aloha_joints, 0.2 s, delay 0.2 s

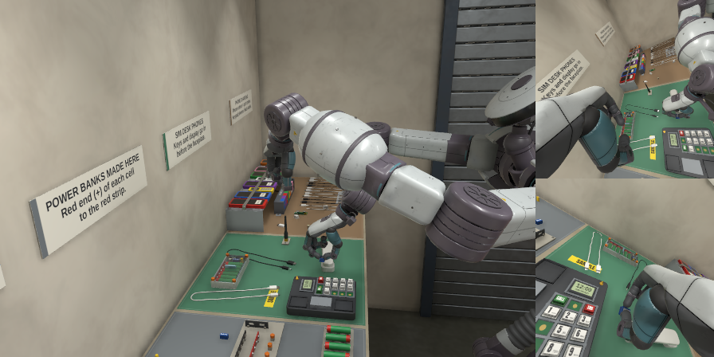R joints 123 22 -102 110 54 -87 104, 706 63 74, -1 -1 -100, 98 -21 0, 1, tips 24 42 133, 27 71 136, 9 56 78. L joints 133 50 -81 82 112 -78 -25, 799 247 383, 0 0 -100, -50 87 0, 10, tips 24 -37 133, 26 -80 136, 9 -55 93. Torso joints 413. Base. Camera 599 1331 773, 20 -93 -31, -98 -20 -4
[2.326, 0.874, -1.406, 1.428, 1.961, -1.358, -0.438, 0.08, 0.024, -0.037, 0.133, 0.026, -0.080, 0.136, 0.009, -0.055, 0.093, 2.155, 0.391, -1.778, 1.919, 0.947, -1.524, 1.811, 0.01, 0.024, 0.042, 0.133, 0.027, 0.071, 0.136, 0.009, 0.056, 0.078, 0.413, 0.000, 0.000, 0.000]

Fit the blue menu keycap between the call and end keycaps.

[2.328, 0.874, -1.405, 1.429, 1.960, -1.358, -0.436, 0.08, 0.024, -0.037, 0.133, 0.026, -0.080, 0.135, 0.009, -0.054, 0.092, 2.131, 0.240, -1.774, 1.811, 0.932, -1.469, 1.769, 0.00, 0.025, 0.047, 0.131, 0.028, 0.067, 0.133, 0.009, 0.056, 0.078, 0.413, 0.000, 0.000, 0.001]
